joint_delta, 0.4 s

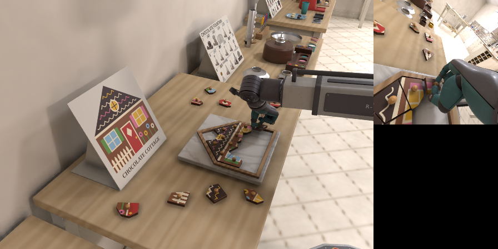R joints -23 82 72 -32 -100 119, 558 109 45, 2 1 -100, -10 -99 -1, 0, tips 18 36 104, 19 58 104, 7 32 70, -8 29 65, -17 31 57. Torso joints 670. Base. Camera 29 1027 721, 59 -59 -55, -69 -72 4

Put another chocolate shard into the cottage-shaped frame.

R497493501497502506501t500504497i501494497m500500500r500500499l501500501 B500500500
